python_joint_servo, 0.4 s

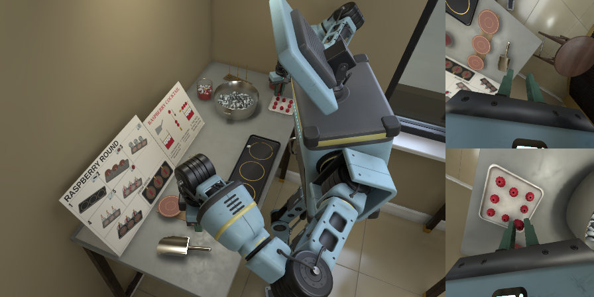R joints 70 131 -102 128 -94 48 -112, 81 -562 924, 1 2 -100, 95 31 1, 19. L joints 123 62 -89 107 105 -105 48, 415 332 1183, 0 0 -100, -1 100 0, 27. Torso joints 497. Base. Camera 353 790 1970, 0 -68 -74, -100 -2 1
right.servo_j([1.216, 2.280, -1.775, 2.227, -1.637, 0.830, -1.959])
right.gripper.move(0.019)
left.servo_j([2.147, 1.077, -1.557, 1.870, 1.838, -1.827, 0.837])
left.gripper.move(0.027)
torso.move(0.497)
base.move(0.000, 0.000, 0.000)

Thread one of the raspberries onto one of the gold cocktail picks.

right.servo_j([1.241, 2.182, -1.533, 2.016, -1.407, 1.051, -1.918])
right.gripper.move(0.016)
